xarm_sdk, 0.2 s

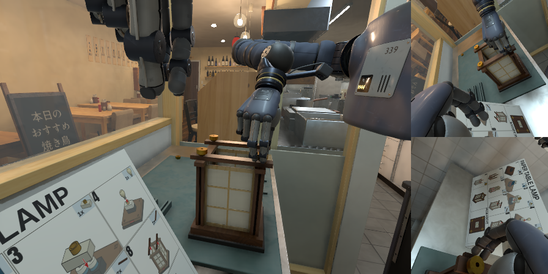R 381 83 240, 1 -1 -100, 46 89 -1, 30, tips 15 24 124, 24 69 125, 7 69 126, -10 40 66, -22 39 60. L 521 369 384, 0 0 -100, 0 100 0, 20, tips 15 -29 124, 24 -65 125, 6 -64 125, -10 -40 66, -21 -39 60. Base. Camera 482 520 380, 4 -97 -24, -100 -5 2
right.set_servo_cartesian([380.7, 82.8, 239.9, -179.4, 0.7, 152.4])
right.set_gripper_position(265)
right.move_thumb(14.8, 24.2, 124.4)
right.move_index(23.6, 68.9, 125.5)
right.move_middle(6.6, 69.2, 125.5)
right.move_ring(-9.9, 40.1, 65.9)
right.move_little(-21.6, 38.9, 59.8)
left.set_servo_cartesian([521.1, 368.6, 384.4, -179.9, 0.0, 179.9])
left.set_gripper_position(179)
left.move_thumb(14.8, -29.2, 124.1)
left.move_index(23.6, -64.6, 125.2)
left.move_middle(6.5, -64.2, 125.1)
left.move_ring(-9.8, -40.3, 66.1)
left.move_little(-21.4, -39.1, 59.7)
base.move(0.0, 0.0, 0.0)

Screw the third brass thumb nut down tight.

right.set_servo_cartesian([381.2, 84.2, 239.8, -179.9, 0.2, 170.9])
right.move_thumb(15.0, 23.6, 124.5)
right.move_index(23.6, 69.7, 125.6)
right.move_middle(6.5, 69.3, 125.5)
right.move_ring(-9.9, 40.1, 65.7)
right.move_little(-21.4, 38.9, 59.8)
left.set_servo_cartesian([520.9, 369.8, 383.7, -179.9, 0.0, 179.9])
left.set_gripper_position(181)
left.move_thumb(14.7, -29.1, 124.5)
left.move_index(23.3, -64.5, 125.7)
left.move_middle(6.5, -64.1, 125.1)
left.move_ring(-9.9, -40.2, 65.3)
left.move_little(-20.8, -39.2, 59.1)
base.move(-0.1, 0.0, 0.0)
